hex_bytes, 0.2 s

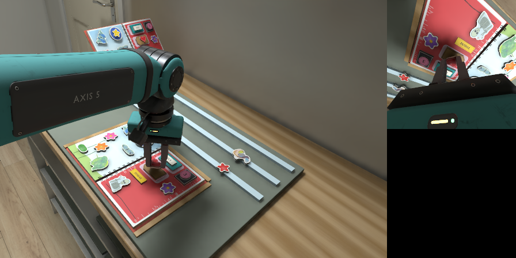R -51 430 455, 0 100 0, -100 0 6, 24. Camera 492, 5 59 81, 100 -9 0

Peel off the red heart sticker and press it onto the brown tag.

8027F489D80080681DFFF
